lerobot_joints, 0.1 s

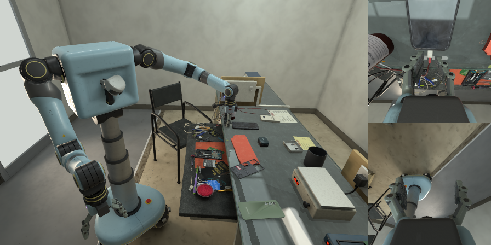R joints 30 0 86 0 -115 0, 514 -241 99, -1 0 -100, 0 -100 0, 104. L joints -8 69 85 69 -78 39, 343 618 84, 0 1 -100, 70 -72 0, 28. Torso joints 472. Camera 1007 -306 732, -66 56 -49, 65 76 -1
{"right_j1.pos": 29.6, "right_j2.pos": 0.0, "right_j3.pos": 86.5, "right_j4.pos": -0.1, "right_j5.pos": -115.1, "right_j6.pos": 0.0, "right_grip.pos": 100, "left_j1.pos": -7.7, "left_j2.pos": 68.6, "left_j3.pos": 84.6, "left_j4.pos": 69.2, "left_j5.pos": -78.5, "left_j6.pos": 39.1, "left_grip.pos": 27, "t1.pos": 472.0}

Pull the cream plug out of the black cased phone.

{"right_j1.pos": 29.6, "right_j2.pos": 0.0, "right_j3.pos": 86.5, "right_j4.pos": -0.1, "right_j5.pos": -115.0, "right_j6.pos": 0.0, "right_grip.pos": 100, "left_j1.pos": -7.7, "left_j2.pos": 68.7, "left_j3.pos": 84.6, "left_j4.pos": 69.3, "left_j5.pos": -78.6, "left_j6.pos": 39.1, "left_grip.pos": 21, "t1.pos": 472.0}
